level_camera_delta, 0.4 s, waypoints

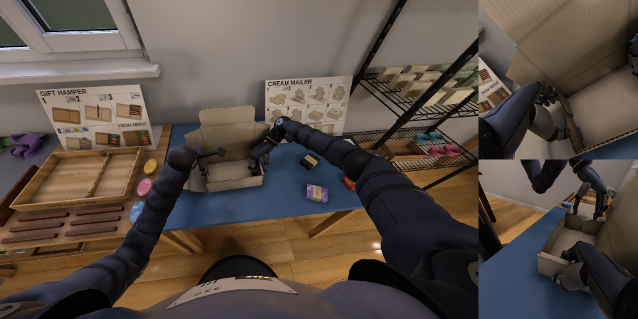R 87 580 380, 5 88 -48, -98 -4 -18, 5, tips 13 36 125, 20 56 124, 4 57 123, -12 56 121, -28 56 109. L -141 525 375, 8 100 3, 20 1 -98, 61, tips 15 -9 125, 20 -84 126, 4 -85 126, -12 -85 121, -27 -87 110. Base. Head -5 52. Camera 611, 0 79 62, 100 0 0

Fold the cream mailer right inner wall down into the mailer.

R507515491481504499495t504521492i500493497m500499499r500499500l501501500 L500511501500500500498t500497499i501499499m500499500r500500500l500500500 B500500500
